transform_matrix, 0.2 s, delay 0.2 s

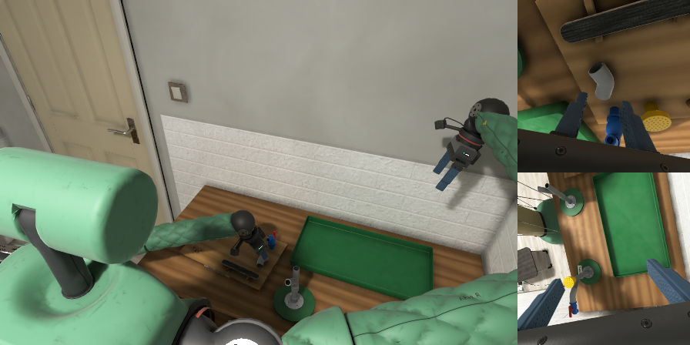R 785 -584 1247, -17 32 -93, 98 -6 -20, 110. L 692 -54 836, 27 -21 -94, 61 79 0, 44. Camera -123 -344 1854, 76 27 -59, 32 -95 -2
right matrix: 0.121 0.978 -0.167 0.785 0.946 -0.063 0.319 -0.584 0.301 -0.197 -0.933 1.247; gripper: 0.110
left matrix: -0.743 0.611 0.272 0.692 0.574 0.792 -0.209 -0.054 -0.343 0.001 -0.939 0.836; gripper: 0.044

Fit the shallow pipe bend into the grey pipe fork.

right matrix: 0.121 0.979 -0.167 0.784 0.946 -0.063 0.318 -0.584 0.301 -0.196 -0.933 1.247
left matrix: -0.747 0.604 0.277 0.694 0.566 0.797 -0.210 -0.056 -0.348 0.000 -0.938 0.827
